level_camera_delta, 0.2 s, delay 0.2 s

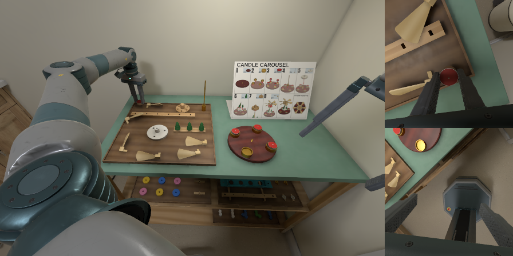R 292 255 192, -25 96 8, 60 22 -77, 128. L -315 515 787, 0 100 0, -95 0 30, 36. Base. Head 40 43. Camera 564, 0 68 73, 100 0 0

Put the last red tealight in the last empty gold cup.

R500500500 L580454446500500500490 B500500500
